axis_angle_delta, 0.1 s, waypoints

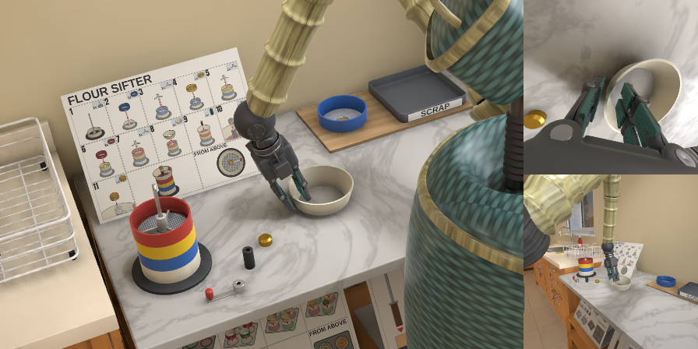R 653 -310 41, -15 -25 -96, -53 -80 29, 30. Camera -258 927 1208, 51 -63 -58, -82 -56 -11

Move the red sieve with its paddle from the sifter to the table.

position: 1.1 1.9 5.0; rotation: 0.50 -0.86 0.10 0.1
